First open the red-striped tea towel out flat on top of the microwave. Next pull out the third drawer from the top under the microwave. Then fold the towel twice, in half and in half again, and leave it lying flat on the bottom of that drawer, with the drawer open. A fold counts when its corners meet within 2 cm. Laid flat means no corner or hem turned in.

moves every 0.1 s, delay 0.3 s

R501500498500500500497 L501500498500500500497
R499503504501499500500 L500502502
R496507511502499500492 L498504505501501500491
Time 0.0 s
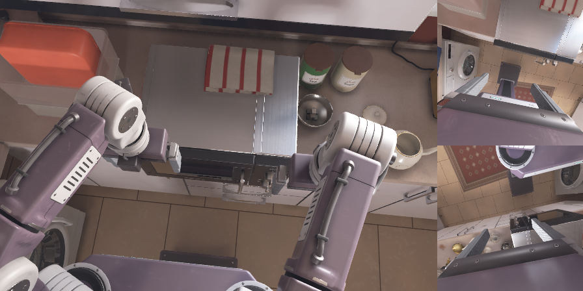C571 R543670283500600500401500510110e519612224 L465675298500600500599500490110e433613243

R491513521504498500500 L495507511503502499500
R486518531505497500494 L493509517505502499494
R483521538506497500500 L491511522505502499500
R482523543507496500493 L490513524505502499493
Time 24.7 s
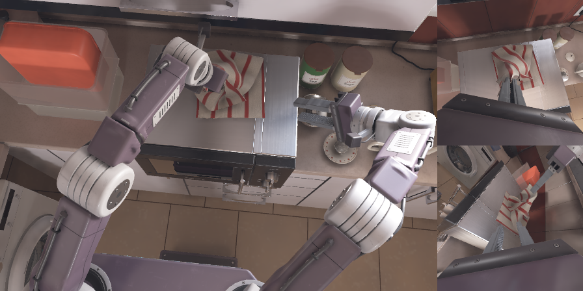C571 R551703341429556543467420550035e559643265 L496699361515591539588506452005e454637278

L500496498501501500500
hold
R501501498500500500500
hold
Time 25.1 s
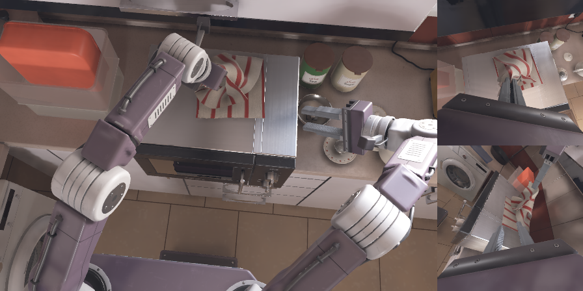C571 R554702335427554541479424562035e562644263 L496694361515590541586508450005e453635277

hold
hold
hold
L501500497
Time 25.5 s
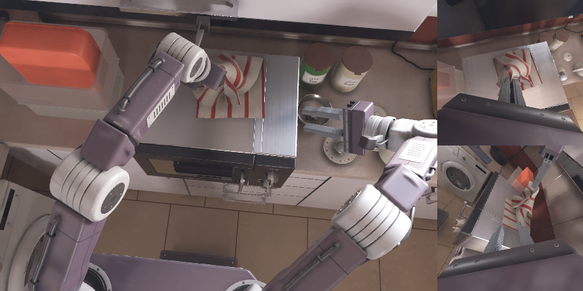C571 R554702335426554541481425564035e562644263 L496693361516590541586508449005e453635276

hold
hold
hold
hold
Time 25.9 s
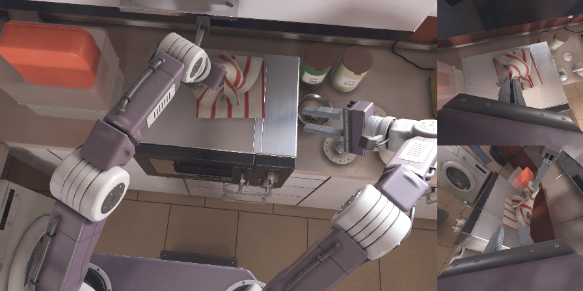C571 R554702335426554541481425564035e562644263 L496693361516590541586508449005e453635276

hold
hold
hold
R499500494497501503500 L500492493501503501500
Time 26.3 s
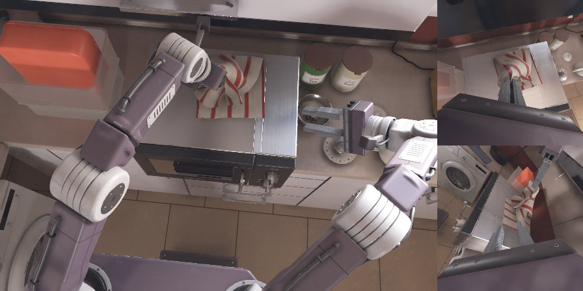C571 R554702335426554541481425564035e562644263 L496693361516590541586508449005e453635276

R498500489494503505500 L498483488503506501500
R497499484490505507500 L497473482504509502500
R496499480487506508500 L495466477504512503500
R495499479486507509500 L495461475505513504500
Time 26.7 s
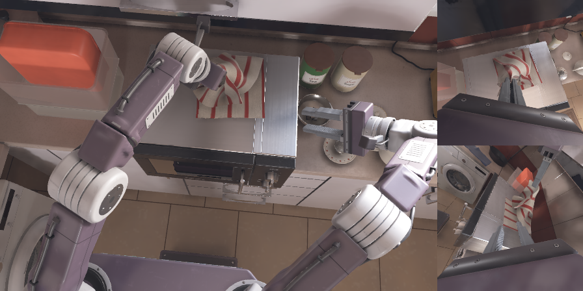C571 R553702334425553540483427566035e562644263 L496691360516589542584509447005e453634276

R494500479485507509500 L495460476506513504500
R495501479485507509500 L496460476506514505500
R496501479485507509500 L496460476506514505500
R495500479485507509500 L496459476506514505500
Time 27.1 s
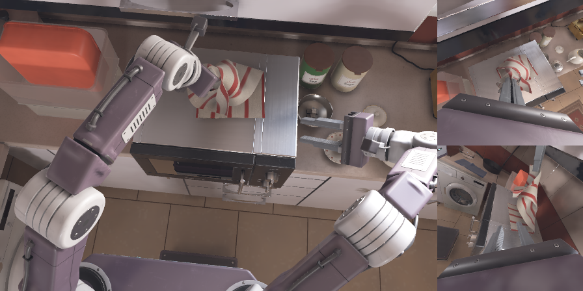C571 R551701327423551538499439580035e561641260 L493676352520587545573517434003e447625266

R494500479485506509500 L495457475506514505500
R493500480486506508500 L494455473508514505500
R493500482487505507500 L494453472509515505500
R492500485490504506500 L494453471510515505500
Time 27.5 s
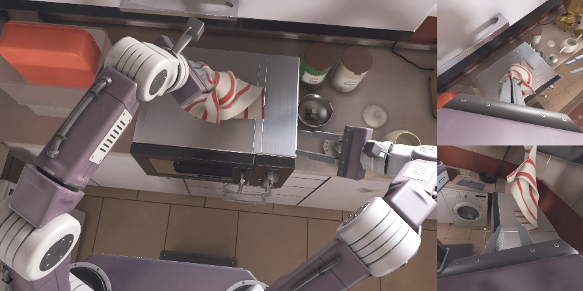C571 R549702318420549535515459590035e561638257 L491659342524584549557528423003e442618256

R492500489492503504500 L494453471511515504500
R491500493494502503500 L494453471512514504500
R490500496496501502500 L494453471512514504500
R490500498 L494454471512514504500
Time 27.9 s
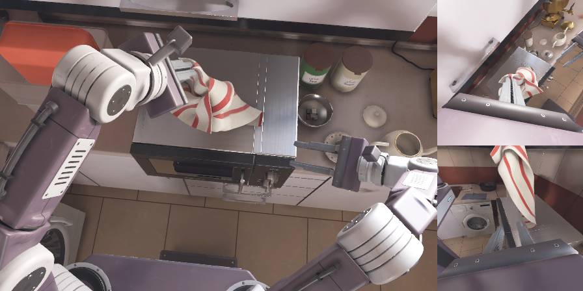C571 R545701312418547533524476594035e560635255 L488641332529580553539541418003e436614247

R491500499 L494455471513513504500
R491501499 L494458473513512504500
R492500499 L495462475512511504500
R494500499 L498470480509509503500
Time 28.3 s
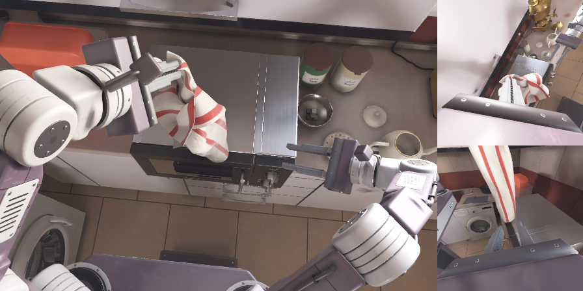C571 R541701311417546532527483595035e558633254 L484621320537571560519557420003e431612238

R497500499 L500480486506506502500
L502490492503503501500
R501500499
hold
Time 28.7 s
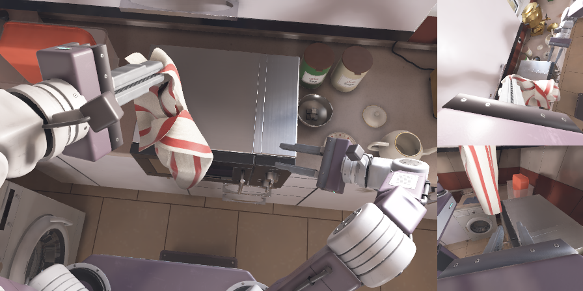C571 R537701311417546532527483595035e556632254 L481604311543562565504571430003e428612235

hold
hold
hold
hold
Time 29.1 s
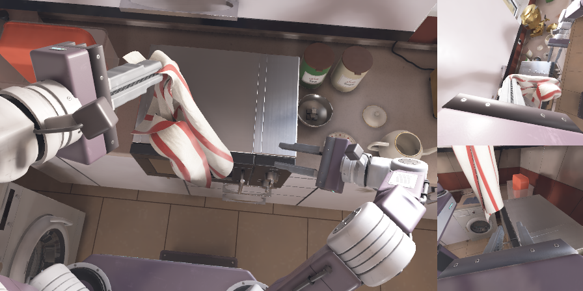C571 R536701311417546532527483595035e556631254 L481602309544561565501573431003e428612235

hold
hold
hold
hold
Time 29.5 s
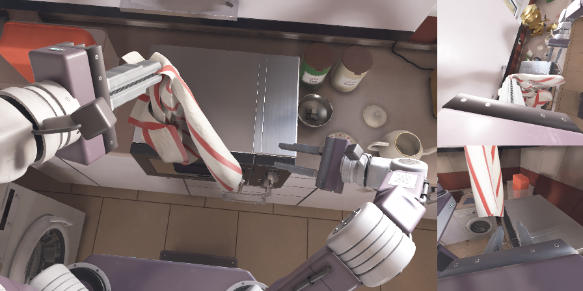C571 R536701311417546532527483595035e556631254 L480602309544561565501573431003e428612235

hold
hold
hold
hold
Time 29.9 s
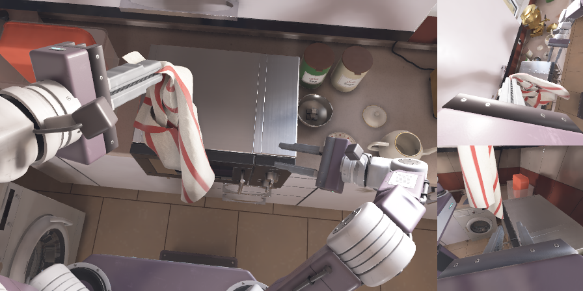C571 R536701311417546532527483595035e556631254 L481602309544561565501573431003e428612235

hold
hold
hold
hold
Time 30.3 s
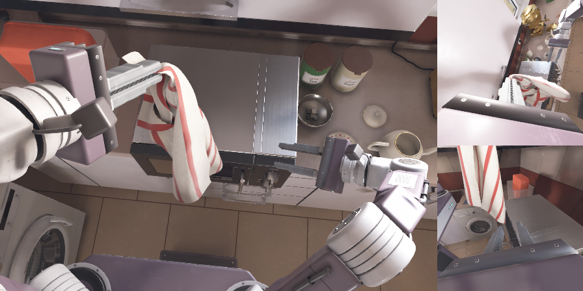C571 R536701311417546532527483595035e556631254 L481602309544561565501573431003e428612235

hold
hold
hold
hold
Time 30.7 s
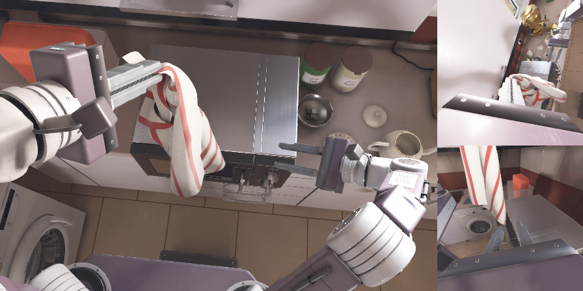C571 R536701311417546532527483595035e556631254 L481602309544561565501573431003e428612235

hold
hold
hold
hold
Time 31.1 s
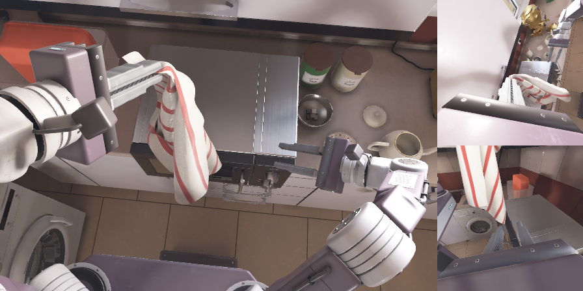C571 R536701311417546532527483595035e556631254 L481602309544561565501573431003e428612235

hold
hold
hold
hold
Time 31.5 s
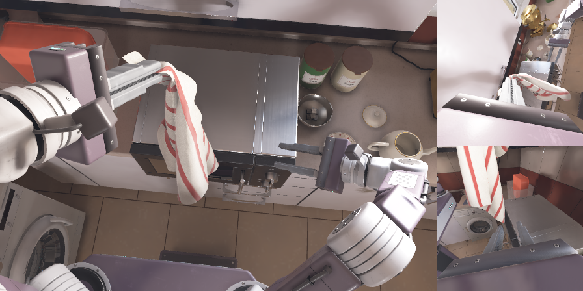C571 R536701311417546532527483595035e556631254 L481602309544561565501573431003e428612235

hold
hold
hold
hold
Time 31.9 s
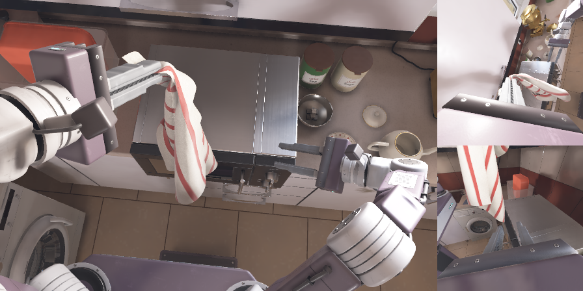C571 R536701311417546532527483595035e556631254 L481602309544561565501573431003e428612235

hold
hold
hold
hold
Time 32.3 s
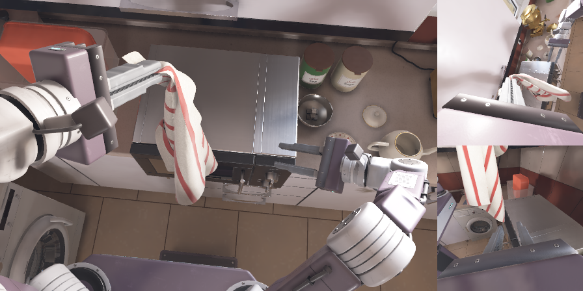C571 R536701311417546532527483595035e556631254 L481602309544561565501573431003e428612235

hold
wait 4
R501501498 L502500497501501500500
R497501496500498501500 L502501497501503501500
R492501494500496502503 L501502496501507501500
